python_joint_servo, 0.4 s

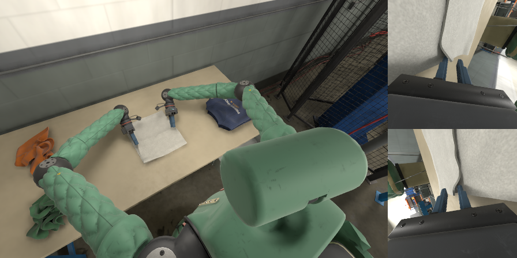R joints 73 33 -99 76 127 -96 -43, 723 -146 840, -77 27 -58, 60 0 -80, 25. L joints 74 26 -100 73 120 -105 -42, 724 116 842, -80 0 -60, -60 0 80, 22. Torso joints 751. Base. Camera 113 201 1828, 43 -38 -82, -56 -83 9
right.servo_j([1.273, 0.577, -1.726, 1.321, 2.220, -1.678, -0.755])
right.gripper.move(0.025)
left.servo_j([1.294, 0.458, -1.750, 1.274, 2.089, -1.837, -0.735])
left.gripper.move(0.022)
torso.move(0.751)
base.move(0.000, 0.000, 0.000)

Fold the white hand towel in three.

right.servo_j([1.337, 0.545, -1.737, 1.273, 2.153, -1.668, -0.798])
right.gripper.move(0.031)
left.servo_j([1.348, 0.445, -1.748, 1.246, 2.019, -1.797, -0.766])
left.gripper.move(0.031)
